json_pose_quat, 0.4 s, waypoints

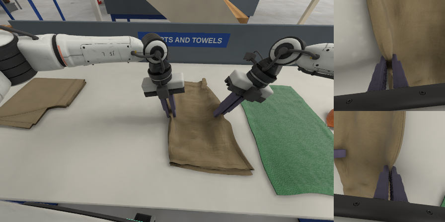R 501 -130 855, -4 38 -92, 9 -92 -38, 5. L 491 47 838, 1 -20 -98, 10 -98 20, 12. Base. Head 9 49. Camera 147 12 1246, 65 10 -75, 15 -99 0
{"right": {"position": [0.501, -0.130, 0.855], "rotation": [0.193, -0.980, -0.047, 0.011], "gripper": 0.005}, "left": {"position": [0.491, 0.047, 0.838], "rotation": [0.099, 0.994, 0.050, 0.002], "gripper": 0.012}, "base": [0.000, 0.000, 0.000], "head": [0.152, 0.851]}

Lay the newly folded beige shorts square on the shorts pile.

{"right": {"position": [0.501, -0.130, 0.859], "rotation": [0.307, -0.950, -0.047, 0.015], "gripper": 0.000}, "left": {"position": [0.491, 0.046, 0.838], "rotation": [0.100, 0.994, 0.049, 0.005], "gripper": 0.007}}
